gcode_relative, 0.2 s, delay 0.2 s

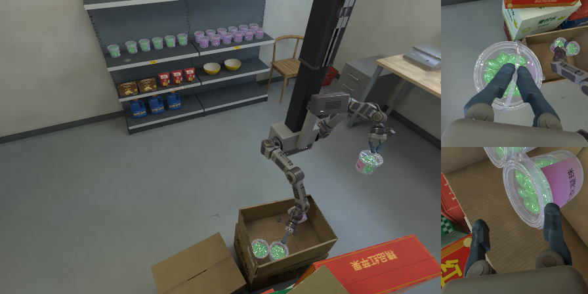R 533 -349 531, 48 -72 -50, -28 41 -87, 72. L 443 163 1042, 60 -35 -72, -50 -87 0, 0. Base. Camera 912 -920 1944, -64 26 -72, 38 93 0

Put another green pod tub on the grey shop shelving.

T1 G91 G1 X0.1 Y-0.7 Z1.6
